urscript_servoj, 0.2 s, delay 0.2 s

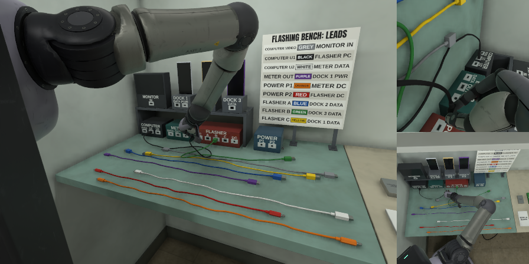R joints 130 72 5 105 -48 15 -91, 496 -361 65, 56 -41 -72, 58 81 0, 1, tips 12 30 105, 13 50 106, 5 38 54, -8 36 48. Torso joints 810. Base. Camera -330 -268 362, 94 -13 -33, -16 -99 -5
servoj([2.2693, 1.2644, 0.0873, 1.8311, -0.8445, 0.2618, -1.5951])
rq_move(251)
set_thumb([0.012, 0.030, 0.105])
set_index([0.013, 0.050, 0.106])
set_middle([0.005, 0.038, 0.054])
set_ring([-0.008, 0.036, 0.048])
set_torso([0.810])
set_base([0.000, 0.000, 0.0000])

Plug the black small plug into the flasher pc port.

servoj([2.0644, 1.3030, 0.3296, 1.7381, -0.9909, 0.1796, -1.5047])
rq_move(255)
set_thumb([0.015, 0.043, 0.101])
set_index([0.015, 0.038, 0.102])
set_ring([-0.009, 0.037, 0.047])
set_base([0.000, 0.000, -0.0002])
